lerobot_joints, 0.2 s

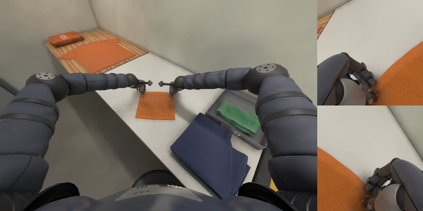R joints 92 20 -123 78 54 -43 84, 668 -94 16, 3 4 -100, 100 0 3, 7, tips 15 38 123, 21 60 125, 4 61 124, -13 58 122, -27 60 109. L joints 87 25 -114 73 58 -39 65, 683 114 16, 2 -4 -100, -99 14 -3, 8, tips 15 -38 123, 21 -60 125, 4 -62 125, -12 -58 122, -28 -59 109. Torso joints 659. Base. Head 0 52. Camera 123 0 565, 62 0 -78, 0 -100 0
{"right_j1.pos": 92.1, "right_j2.pos": 20.1, "right_j3.pos": -122.6, "right_j4.pos": 77.5, "right_j5.pos": 54.3, "right_j6.pos": -42.9, "right_j7.pos": 84.4, "right_grip.pos": 7, "right_thumb_x.pos": 15.3, "right_thumb_y.pos": 38.4, "right_thumb_z.pos": 122.8, "right_index_x.pos": 20.8, "right_index_y.pos": 60.0, "right_index_z.pos": 124.5, "right_middle_x.pos": 4.1, "right_middle_y.pos": 60.6, "right_middle_z.pos": 124.3, "right_ring_x.pos": -13.1, "right_ring_y.pos": 57.9, "right_ring_z.pos": 121.6, "right_little_x.pos": -27.2, "right_little_y.pos": 59.8, "right_little_z.pos": 109.3, "left_j1.pos": 87.2, "left_j2.pos": 24.8, "left_j3.pos": -114.4, "left_j4.pos": 73.3, "left_j5.pos": 58.1, "left_j6.pos": -38.6, "left_j7.pos": 64.7, "left_grip.pos": 8, "left_thumb_x.pos": 15.4, "left_thumb_y.pos": -38.4, "left_thumb_z.pos": 122.6, "left_index_x.pos": 20.9, "left_index_y.pos": -59.9, "left_index_z.pos": 124.8, "left_middle_x.pos": 4.1, "left_middle_y.pos": -62.1, "left_middle_z.pos": 124.8, "left_ring_x.pos": -12.3, "left_ring_y.pos": -58.3, "left_ring_z.pos": 121.6, "left_little_x.pos": -28.1, "left_little_y.pos": -59.4, "left_little_z.pos": 109.4, "t1.pos": 659.4, "forward.pos": 0.0, "left.pos": 0.0, "turn_left.pos": 0.0, "pan.pos": 0.0, "tilt.pos": 51.6}

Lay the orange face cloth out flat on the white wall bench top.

{"right_j1.pos": 91.6, "right_j2.pos": 19.8, "right_j3.pos": -122.7, "right_j4.pos": 76.9, "right_j5.pos": 54.5, "right_j6.pos": -42.6, "right_j7.pos": 84.2, "right_grip.pos": 0, "right_thumb_x.pos": 16.3, "right_thumb_y.pos": 49.3, "right_thumb_z.pos": 119.2, "right_index_x.pos": 20.8, "right_index_y.pos": 53.8, "right_index_z.pos": 123.0, "right_middle_x.pos": 4.1, "right_middle_y.pos": 58.8, "right_middle_z.pos": 124.1, "right_ring_x.pos": -12.2, "right_ring_y.pos": 57.2, "right_ring_z.pos": 121.6, "right_little_x.pos": -27.4, "right_little_y.pos": 59.1, "right_little_z.pos": 109.4, "left_j1.pos": 86.9, "left_j2.pos": 24.6, "left_j3.pos": -114.5, "left_j4.pos": 72.9, "left_j5.pos": 58.3, "left_j6.pos": -38.4, "left_j7.pos": 64.4, "left_grip.pos": 0, "left_thumb_x.pos": 16.5, "left_thumb_y.pos": -48.8, "left_thumb_z.pos": 119.0, "left_index_x.pos": 20.9, "left_index_y.pos": -53.7, "left_index_z.pos": 122.7, "left_middle_x.pos": 4.1, "left_middle_y.pos": -58.5, "left_middle_z.pos": 123.8, "left_ring_x.pos": -12.3, "left_ring_y.pos": -57.1, "left_ring_z.pos": 121.7, "left_little_x.pos": -27.2, "left_little_y.pos": -58.8, "left_little_z.pos": 109.4, "t1.pos": 659.0, "forward.pos": 0.0, "left.pos": 0.0, "turn_left.pos": 0.0, "pan.pos": 0.0, "tilt.pos": 51.6}
